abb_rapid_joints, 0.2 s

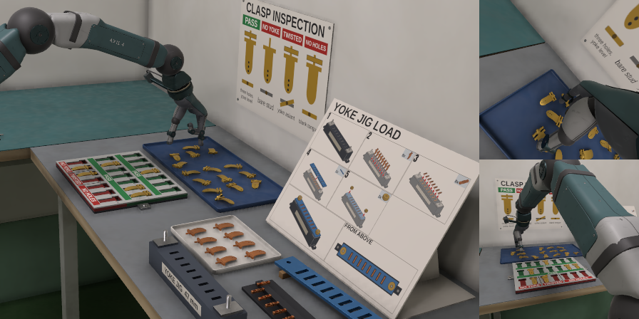R joints 59 47 65 43 0, 430 -577 43, -11 17 -98, 51 -84 -20, 57, tips 16 -2 125, 15 96 126, 6 44 74. Torso joints 475. Base. Camera -1359 -509 672, 93 -11 -35, -10 -99 6
MoveAbsJ [58.6,46.6,64.9,43.2,0.0], vmax, fine, tool0;
g_MoveTo 56.7;
Set_thumb [16.4,-1.8,124.6];
Set_index [15.2,96.2,125.8];
Set_middle [5.9,43.5,74.4];
Set_torso [475.0];
Set_base [0.0,0.0,0.0];

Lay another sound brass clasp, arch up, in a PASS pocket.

MoveAbsJ [58.6,46.7,65.1,42.9,0.1], vmax, fine, tool0;
g_MoveTo 57.4;
Set_thumb [15.4,-2.4,124.5];
Set_index [15.6,95.7,126.0];
Set_middle [5.5,43.6,74.0];
